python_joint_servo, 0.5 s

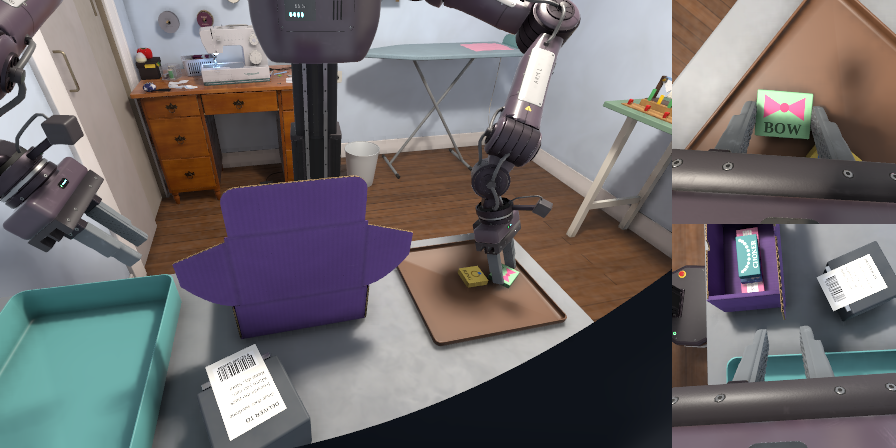R joints 97 30 -128 41 -60 63 -165, 625 -270 1060, -7 57 -82, 99 12 0, 30. L joints 58 58 -94 88 -46 -38 -27, 498 376 843, 31 27 -91, 67 -75 0, 53. Torso joints 854. Base. Camera 1003 -33 1371, -79 8 -60, 9 100 1
right.servo_j([1.687, 0.524, -2.229, 0.722, -1.053, 1.106, -2.882])
right.gripper.move(0.030)
left.servo_j([1.011, 1.010, -1.645, 1.539, -0.797, -0.661, -0.475])
left.gripper.move(0.053)
torso.move(0.854)
base.move(0.000, 0.000, 0.000)

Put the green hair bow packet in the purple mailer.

right.servo_j([1.687, 0.524, -2.230, 0.721, -1.053, 1.107, -2.882])
left.servo_j([1.059, 1.069, -1.592, 1.638, -0.925, -0.669, -0.417])
left.gripper.move(0.042)
